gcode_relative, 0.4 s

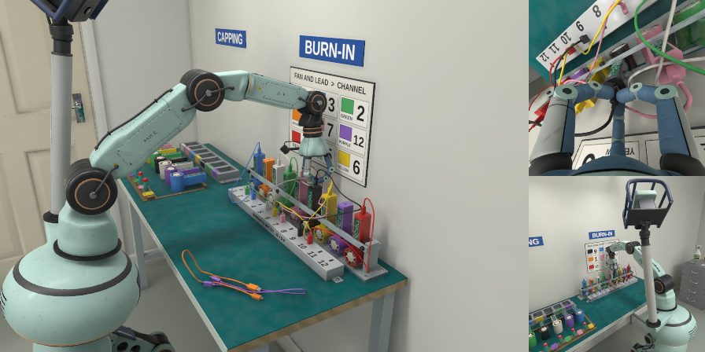R 609 -76 173, -1 -16 -99, 87 49 -9, 7, tips 0 -13 134, 7 4 129, -9 9 134. Base. Camera -134 -1077 683, 45 81 -37, 87 -49 -1

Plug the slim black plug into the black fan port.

G91 G1 X0.0 Y0.0 Z-2.8 A-0.2 B-0.1 C1.6 S0.5
M100 (thumb) 0.0 4.0 -3.6
M100 (index) -5.2 -2.7 -3.5
M100 (middle) 5.9 -3.6 -5.4
